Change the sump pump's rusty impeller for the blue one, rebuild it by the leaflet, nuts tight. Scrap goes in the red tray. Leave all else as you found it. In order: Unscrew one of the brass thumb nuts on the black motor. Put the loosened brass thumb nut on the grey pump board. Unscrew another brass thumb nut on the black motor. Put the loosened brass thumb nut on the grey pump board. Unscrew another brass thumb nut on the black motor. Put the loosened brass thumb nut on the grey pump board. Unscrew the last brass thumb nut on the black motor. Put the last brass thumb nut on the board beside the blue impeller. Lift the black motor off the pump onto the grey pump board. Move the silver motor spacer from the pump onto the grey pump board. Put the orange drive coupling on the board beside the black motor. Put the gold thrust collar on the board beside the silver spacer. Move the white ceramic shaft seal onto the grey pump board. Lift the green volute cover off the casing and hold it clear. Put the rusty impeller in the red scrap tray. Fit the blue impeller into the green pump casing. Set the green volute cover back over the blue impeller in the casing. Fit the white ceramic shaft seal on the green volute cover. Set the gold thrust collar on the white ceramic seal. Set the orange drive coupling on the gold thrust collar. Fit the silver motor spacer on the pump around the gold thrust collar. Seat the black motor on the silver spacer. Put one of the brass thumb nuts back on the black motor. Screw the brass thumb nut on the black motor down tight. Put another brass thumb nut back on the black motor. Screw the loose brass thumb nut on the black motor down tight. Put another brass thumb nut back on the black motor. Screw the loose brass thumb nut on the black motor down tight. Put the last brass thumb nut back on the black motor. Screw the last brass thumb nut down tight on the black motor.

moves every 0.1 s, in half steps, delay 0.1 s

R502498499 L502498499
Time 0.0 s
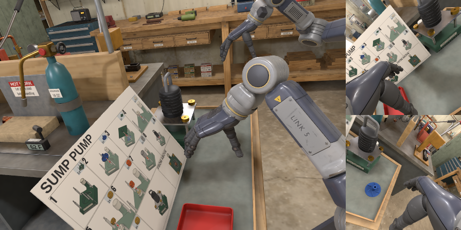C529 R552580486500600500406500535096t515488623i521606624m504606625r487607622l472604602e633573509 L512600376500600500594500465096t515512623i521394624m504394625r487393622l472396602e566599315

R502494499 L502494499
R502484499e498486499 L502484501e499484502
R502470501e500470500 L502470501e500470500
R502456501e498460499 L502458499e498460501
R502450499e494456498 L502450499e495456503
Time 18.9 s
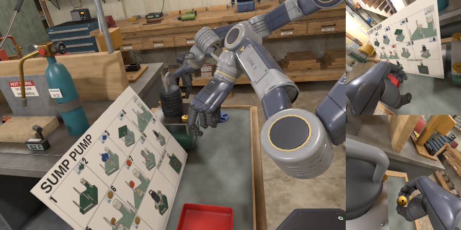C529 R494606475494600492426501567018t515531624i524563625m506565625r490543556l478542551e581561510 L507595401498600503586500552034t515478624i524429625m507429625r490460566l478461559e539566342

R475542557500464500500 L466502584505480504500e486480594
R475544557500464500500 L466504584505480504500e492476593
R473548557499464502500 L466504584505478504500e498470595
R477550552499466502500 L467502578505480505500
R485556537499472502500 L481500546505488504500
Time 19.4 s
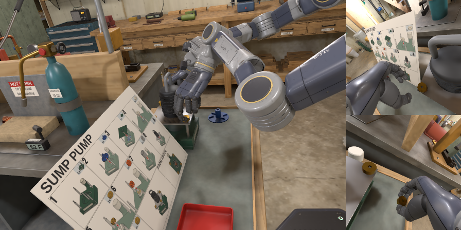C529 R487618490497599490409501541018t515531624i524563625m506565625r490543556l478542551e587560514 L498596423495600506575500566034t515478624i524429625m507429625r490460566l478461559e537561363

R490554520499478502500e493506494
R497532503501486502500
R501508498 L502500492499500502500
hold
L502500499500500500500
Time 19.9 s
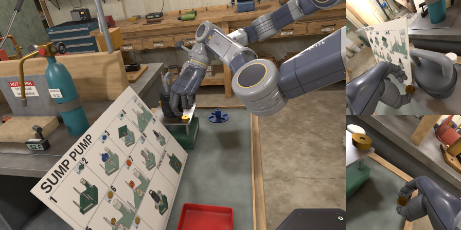C529 R484629495497599490403500524018t515531624i524563625m506565625r490543556l478542551e587561513 L495596429492599508571500571034t515478624i524429625m507429625r490460566l478461559e538559370

L500502500
R502506499 L494512507
R501512496 L488526513
R501512496 L485532517
R501508498t501513496i498492498m500494498 L489530518500498500500
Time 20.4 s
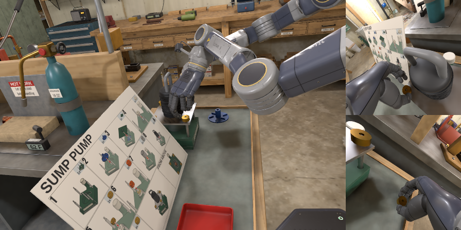C529 R484630495497599490403500524018t515531624i524563625m506565625r490543556l478542551e587562513 L493600431493599507571500571034t515478624i524429625m507429625r490460566l478461559e538559372

R502504499t500505499i499497499m500498499 L507518525
R503502497t500499500i500501500m500501500 L531504523
Rt500498500i500502500m500502500 L556498487
Rt500497500i500503500m500503500 L564498443m499503499e495536438
Rt500497500i500504500m500505500 L525502420m497513497e490526426
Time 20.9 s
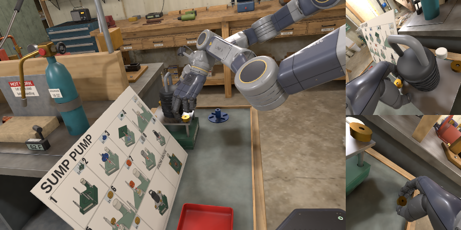C529 R484632496497599490403500524023t515528624i524565625m506566624r490543556l478542551e586563512 L498604433491599508570501571042t515478624i525426626m509417628r490460566l478461559e540563370

R505492497t500495500i500505500m500507501r500498504l500498504 L472500430m498510497
R504474499500496500500m500503500l500499503 L433496485m499502499
R502456501500492500500m500501500r500498506l501498505 L433500545m500499501
R506448500498482499500l501500503 L483498576
R511448499498472499500r500500504l500500503 L534498570t517490502
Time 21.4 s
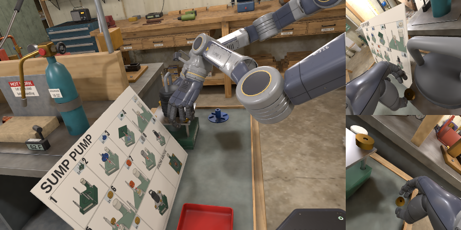C529 R485625495497599490402499520033t515523624i524571625m506571625r490541561l478540556e588560514 L490604429493600507571499571042t505486624i524429625m506429625r490460566l478461559e540559374

R513448497498468499500r500500502l500500502e507466519 L570500511e506516500
R517444492500468500500r500500502 L571496447t501499500
R520440489500466500500r500500502l501500501 L528500416m497511497
R522442490500466500500l501500501 L475500428t499501500i497508499m498510497
R520446495498468499500 L435498488m500502499
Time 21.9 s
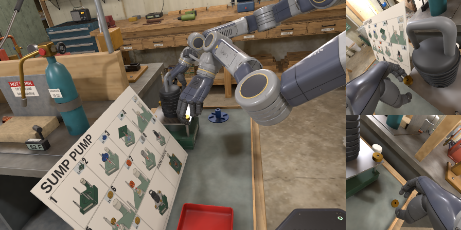C529 R489611494501599489401500489033t515523624i524571625m506571625r490541565l478540558e591553519 L498604424492599508570500571034t516478624i524428626m506429625r490460566l478461559e539564364

R513454499498470499500l500499501 L433500547m500499501
R506474502498482499500r500499501 L482498578
R499494502 L534498570t515491501e515482558
L570500511t507494500e507514498
L571496447t502499500e497538443
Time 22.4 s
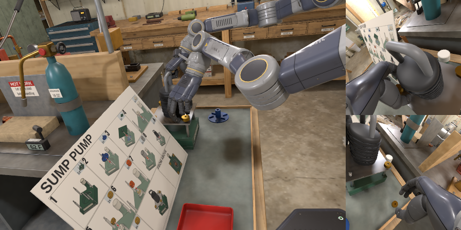C529 R491603494504599488404500472033t515523624i524571625m506571625r490540566l478539560e591551519 L493604436493600507570500571035t513479624i524429625m506428626r490460566l478461559e540558376

R507492491 L528500416m498511497
L475500428m499511497
L435498488m500502499
R499502502500498500500 L433500547
L483498576m500498501
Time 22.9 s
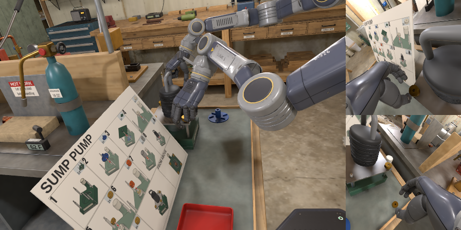C529 R492602493503599489404500472033t515523624i524571625m506571625r490540566l478539560e591551520 L493604423493600507570500571034t509479624i524429625m507430624r490460566l478461559e539563365

L534498570t517491502
L570500511t506494500e507514498
L571496447t501499500
L528500415m497511498
L475500426m498511497
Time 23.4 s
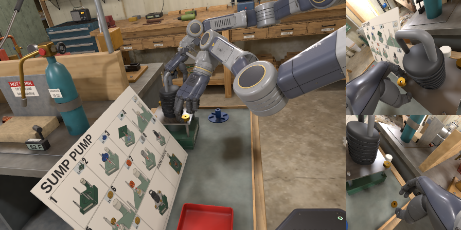C529 R490604494504599488404500472033t515523624i524571625m506571625r490540566l478539560e591551520 L499604431492599507570501571041t516477625i526421626m508420627r490460566l478461559e540562370

L435498488t499500500m499502500
L433500547
R497504503 L482498578
L534498572t518492501e514482560
L570500511
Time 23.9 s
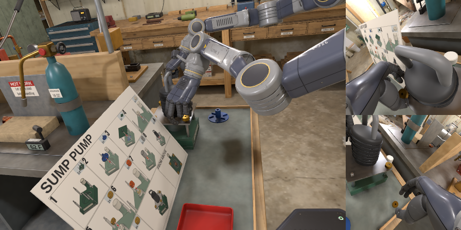C529 R491603494504599488404500472033t515523624i524571625m506571625r490540566l478539560e591551519 L492604434493600507571500571036t512480625i524429625m506429626r490460566l478461559e540558377

L571498447t502499500
L530500417t499500500m498511497
L475500428m499510497
L435498486t499500500m500502499
L433500547m500499500e493452560
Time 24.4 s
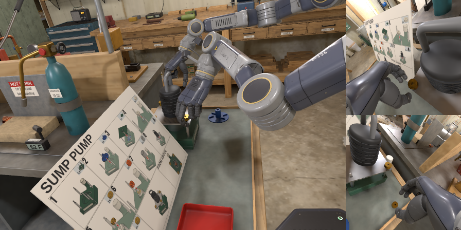C529 R491602493503599489404500472033t515523624i524571625m506571625r490540566l478539560e591551520 L497603423492599508571500571033t515477624i524429625m506430625r490460566l478461559e539564364

L482498578
L534498570t515492502
L570502509t507495500
L571496447t502499500m500501500
L527500418m498512498
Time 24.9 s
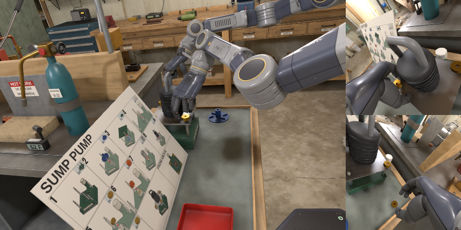C529 R491604495504599488404500472033t515523624i524571625m506571625r490540566l478539560e591551520 L496604435492599507571501571039t514477624i524429625m509418627r490460566l478461559e540560375

L474500430m499509498e487506444
Re496494501 L435498488m500501500e487474503
L433500547e495456561
L483498576
L535496568t517490501
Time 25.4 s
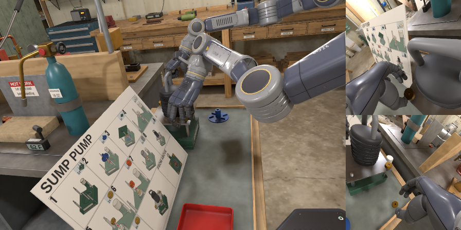C529 R492603494503599489404500472033t515523624i524571625m506571625r490540566l478539560e591550520 L490603430493599507571500571041t507485624i524429625m506429625r490460566l478461559e539558374

L572500510t505495500
L571496447t501499500
L527500418t499500500m498511498
L472500432m499509498e487504444
L432500489m500502500
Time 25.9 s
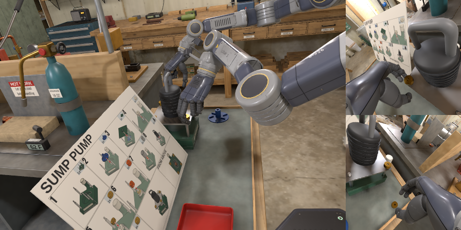C529 R491603494504599489404500471033t515523624i524571625m506571625r490540566l478539560e591550520 L500603426492599508570500571035t516477624i524426626m507428626r490460566l478461559e540564366

L433500547m500499500
L485498577
L535500566t514489501
L572500510
L572496445t501499500e496536441
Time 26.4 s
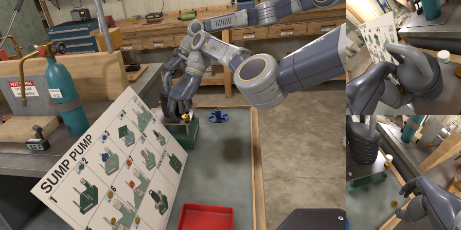C529 R491603495504599488404500472033t515523624i524571625m506571625r490540566l478539560e591550520 L493604436493600507570500571035t515478624i524429625m507428625r490460566l478461559e540558377

L527500418m497511498
L472500432t499501500m499509498
L432498489m500502500
L429500544
L469498560m500499500
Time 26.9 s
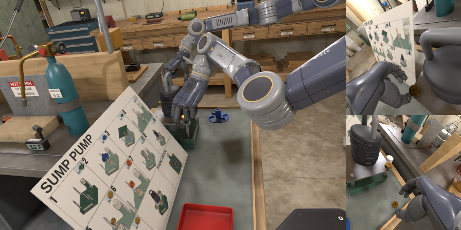C529 R492602493503599489404500472033t515523624i524571625m506571625r490540566l478539560e591550520 L493603423493600507570500571035t509479624i524429625m506430625r490460566l478461559e538562365

L503498542t514488501
L517500519t505494500
Lt501498500
hold
Lt499501500
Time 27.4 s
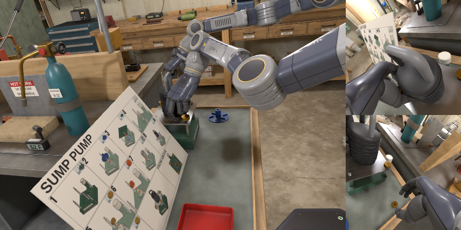C529 R491603494504599488404500471033t515523624i524571625m506571625r490540566l478539560e591550520 L491603433493599507570500571033t516477625i524429625m506429625r490460566l478461559e540558375

L505500497
L518502487
L532502474t500495500i500504500m500504500e496514470
L525500476t500494500i500505500
Lt500494500i500505500m500504500
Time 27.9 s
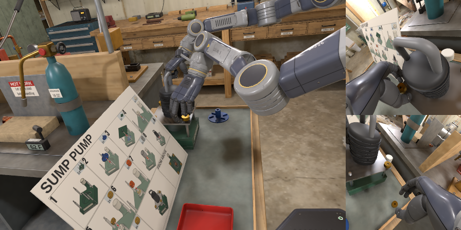C529 R491603494504599488404500472033t515523624i524571625m506571625r490540566l478539560e591550520 L495604430492599507570500571029t515475625i524431625m506431625r490460566l478461559e539561370

Lt500495500i500505500m500504500
L502498501t500495500i500505500m500504500
Lt500500499i500500499m500505500
Lt501493498i499504499m500502499r500499499
Lt501485495i499507498m500505497r500500497l501499498
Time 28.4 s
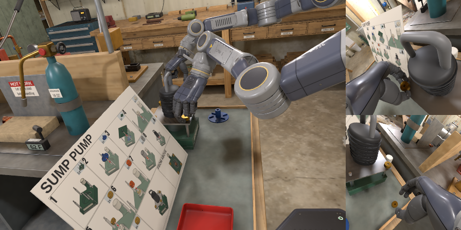C529 R491603494504599488404500472033t515523624i524571625m506571625r490540566l478539560e591550520 L495604430493599507570500571021t515471625i524435626m506435626r490460566l478461559e539561370

L502498499500498500500
L502496499500484500500i499507498m499506498r500500497l501499497
L502494499500474500500r500500497
L503494497500480500500t502487497i499508498r500500497l500500498
L503494497r500500497l500500498
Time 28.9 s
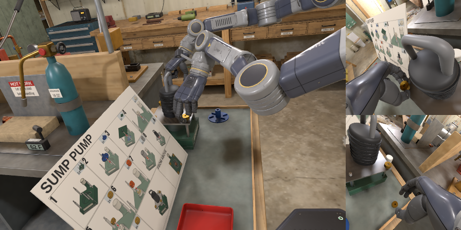C529 R491603494504599488404500472033t515523624i524571625m506571625r490540566l478539560e591550520 L496603430492599506562500578019t515469624i524436625m506435625r490460562l479460556e540560373

L503492497
Lt502486495m500507497r500499497l500499498
L501492498t502485495i498509497l500499498
L501488498r500499498l500499498
L502482499r500499498l500499498
